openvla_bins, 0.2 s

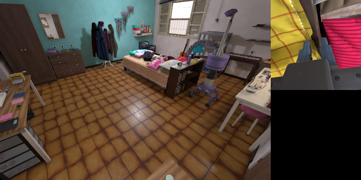R 1310 -753 2829, 1 84 54, -60 -43 68, 22. Base. Camera 1705, -1 -84 -54

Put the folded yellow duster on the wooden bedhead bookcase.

125 110 122 128 128 128 72 128 128 128
